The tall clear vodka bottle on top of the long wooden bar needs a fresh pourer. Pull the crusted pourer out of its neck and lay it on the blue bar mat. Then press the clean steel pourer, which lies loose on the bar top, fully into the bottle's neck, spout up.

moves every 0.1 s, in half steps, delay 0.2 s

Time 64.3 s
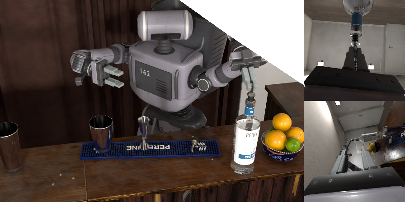C532 R471700610579500439499600499038e417726710 L581679560513556418599492510008e605693651

L500510500
L500510500
L500510500
L500512500
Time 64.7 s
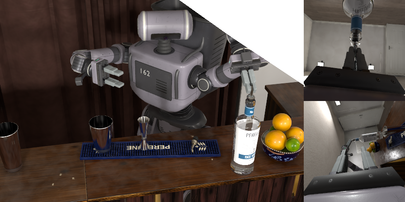C532 R471700610579500439499600499038e417726710 L581682559513556418599491510008e607694651

L500512498
L500510496
L500512494
L500518492
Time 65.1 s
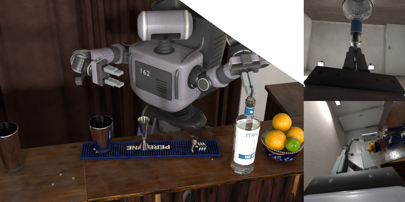C532 R471699610579500439499600499038e417726710 L581683560513555418599492510008e608695651

L500522490
L503526488
L503530486
L503534484
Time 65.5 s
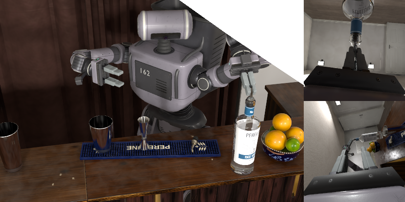C532 R471699611579500439499600499038e417726710 L581683560513554417599492510008e609696651

L503538482
L503542480
L503546478
L503550478
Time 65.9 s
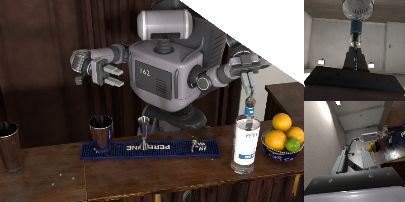C532 R471699611579500439499600499038e417726710 L581684559513552416599492510008e610697651

L502506492502500500500
R502504490
hold
L500506498
